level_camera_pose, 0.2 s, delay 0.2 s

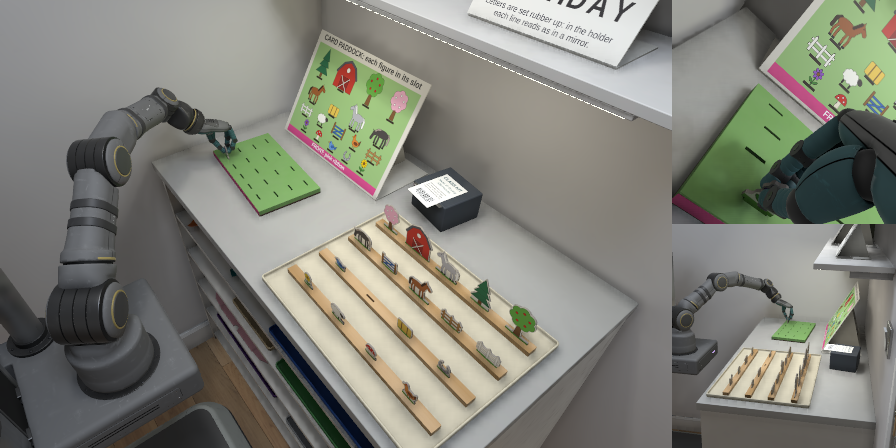R -308 725 1084, 10 99 9, 90 -13 41, 0, tips 13 33 104, 17 43 106, 4 45 105. Base. Camera 769, -1 68 73, 100 1 0
R423681521510599509590487541000t500500500i500500500m500500500 B500500500

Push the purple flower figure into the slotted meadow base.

R423682521t502509497i500493498m500497499
